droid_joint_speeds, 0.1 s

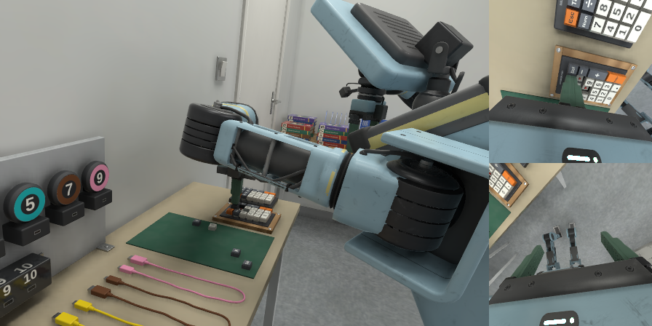R joints 152 43 -81 129 -55 98 -90, 331 -156 233, 0 0 -100, 0 -100 0, 110. L joints 130 17 -100 81 -82 84 -1, 567 60 43, 0 0 -100, -90 -43 0, 0. Torso joints 319. Base. Camera -35 717 398, 64 -72 -27, -73 -68 10

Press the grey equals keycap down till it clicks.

[0.00, 0.00, 0.00, 0.00, 0.00, 0.00, 0.00, 0.00, -0.02, 0.00, -0.01, 0.00, -0.02, -0.02, 0.00, 1.00, 0.000, 0.000, 0.000, 0.00]
